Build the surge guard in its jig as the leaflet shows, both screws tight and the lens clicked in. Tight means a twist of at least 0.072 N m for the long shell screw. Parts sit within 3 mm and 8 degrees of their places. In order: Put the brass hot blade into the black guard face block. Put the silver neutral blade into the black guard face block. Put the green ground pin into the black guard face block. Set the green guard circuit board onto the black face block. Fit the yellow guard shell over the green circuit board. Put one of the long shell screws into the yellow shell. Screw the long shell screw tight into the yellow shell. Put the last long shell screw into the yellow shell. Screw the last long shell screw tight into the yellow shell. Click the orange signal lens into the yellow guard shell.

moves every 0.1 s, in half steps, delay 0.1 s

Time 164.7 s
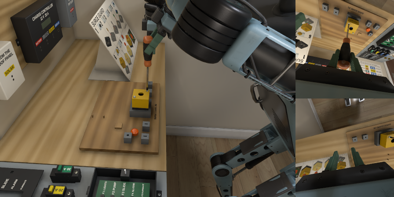C538 R503605460499600500494500400040e550559521 L497582414446584498504500400032e521534339

L497504501500512500500
L498504499502520501500
L498504499502530501500
L497504501500536500500
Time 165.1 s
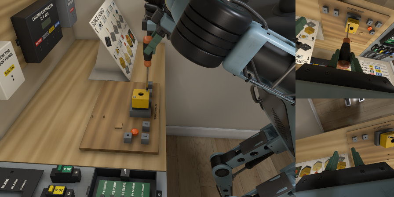C538 R503605460499600500494500400040e550559521 L497582414446584504493500400032e520534336

L497504501500536500500
L498504504500536500500
L501504503499538502500
L498504504500538500500
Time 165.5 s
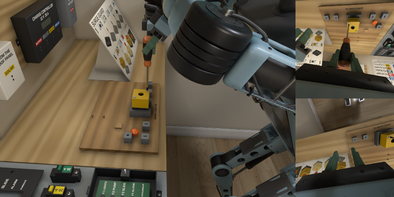C538 R503605460499600500494500400040e550559521 L497582415450584519466500406032e519537329

L499504502500538500500
L500504500502538501500
L500504500502538501500
L499504502500538500500
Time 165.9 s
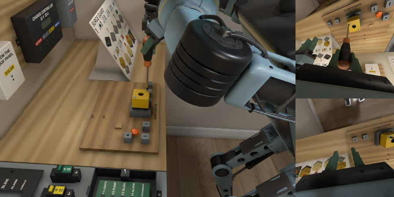C538 R503605460499600500494500400040e550559521 L497582415457584533441501419032e517541321

L499504502500540500500
L501504503499534502500
L501504503499524502500
L500500500500500500500
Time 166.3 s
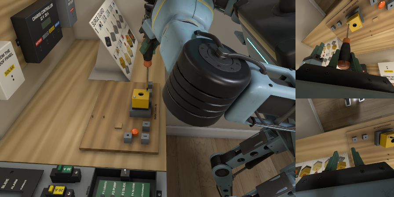C538 R503605460499600500494500400040e550559521 L497582415466584543423501437032e516546316

hold
hold
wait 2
L500498500
L500486500
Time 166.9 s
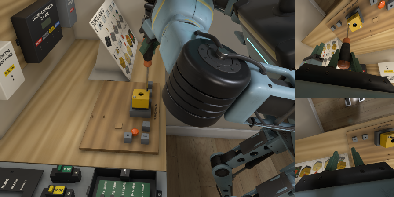C538 R503605460499600500494500400040e550559521 L497582415465584542424501435032e516546316

L497472501501498498500
L490474502505490489500
L481484503512480479500
L471498502516470470500
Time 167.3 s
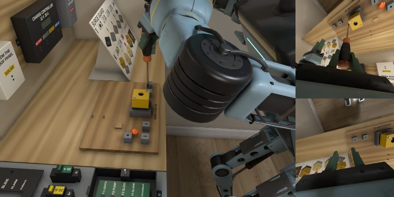C538 R503605460499600500494500400040e550559521 L496577415468585543428507431032e517545316

L464508501518466464500
L463516499519464463500
L464520497519464463500e493524497
L464522497517464462500e496522500
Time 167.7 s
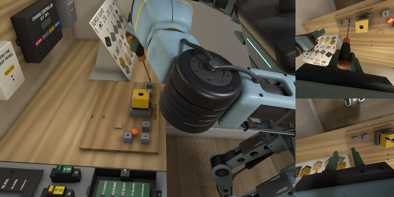C538 R503605460499600500494500400040e550559521 L488580415480586547453534418032e515551317

L466522498515462463500e495532502
L467528496515462463500e495534502
L464534492515464461500e495536496
L464528492515464463500
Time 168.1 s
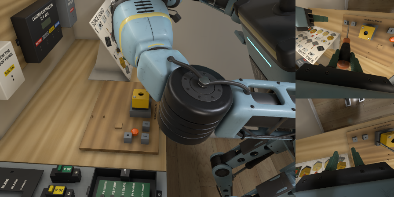C538 R503605460499600500494500400040e550558521 L480585415491584554491553416032e514557317

L465534491513464462500
L467530490513462462500
L467544485514462460500
L465546486514464460500
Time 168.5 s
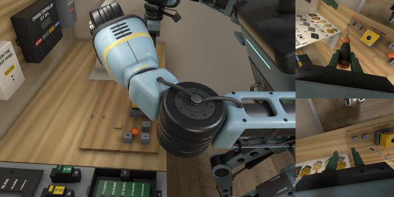C538 R503605460499600500494500400040e550559521 L472593412500579561531558425032e513565316

L467544485511464461500
L468546483511464461500
L469550482511464461500
L472552479509462460500e504532495
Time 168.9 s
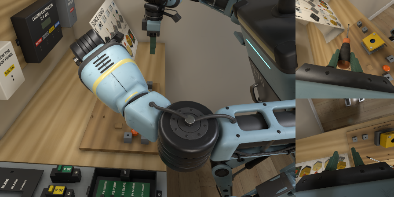C538 R503605460499600500494500400040e550559521 L465603409505572569567549444032e514574316

L473554477509462460500e505530494
L472560474510464458500
L476566471510464458500
L476566471509464460500
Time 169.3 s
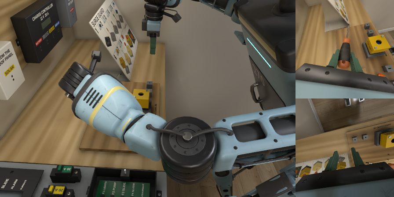C538 R503605460499600500494500400040e550559521 L458616403507565576592526469032e515582315

L476570471508466462500
L484560477505472469500
L490550484503482479500
L495540491502492490500
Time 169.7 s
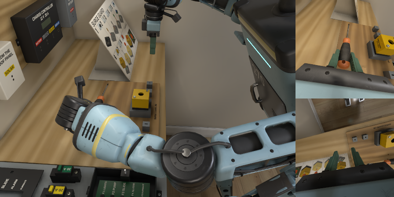C538 R503605460499600500494500400040e550559521 L454630398505559580600502492032e517591315

L499530497
L500520500
L500518500
L500516500
